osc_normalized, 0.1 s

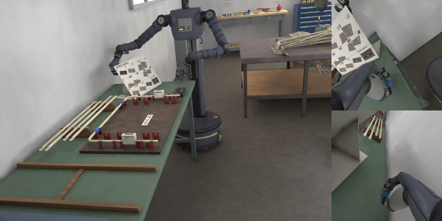R 542 -540 934, 0 0 -100, 96 -27 0, 11, tips 15 32 124, 24 58 125, 7 59 125, -10 43 56, -22 42 51. L 389 3 835, 0 0 -100, -12 99 0, 12, tips 15 -32 124, 24 -59 126, 6 -59 125, -10 -40 64, -21 -39 58. Base. Camera 2790 750 1562, -86 -34 -37, -32 94 -11

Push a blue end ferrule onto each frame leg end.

[-0.001, 0.003, 0.018, 0.000, 0.000, 0.000, 1.00, 0.000, 0.000, 0.000, 0.000, 0.000, 0.000, 0.000, 0.000, 0.000, 0.000, 0.000, 0.000, 0.000, 0.000, 0.000, 0.001, 0.005, 0.116, 0.000, 0.000, 0.000, 1.00, 0.001, -0.007, -0.001, -0.004, 0.011, -0.002, 0.000, 0.000, 0.000, 0.000, 0.000, -0.010, -0.001, -0.002, -0.007, 0.000, 0.000, 0.000]
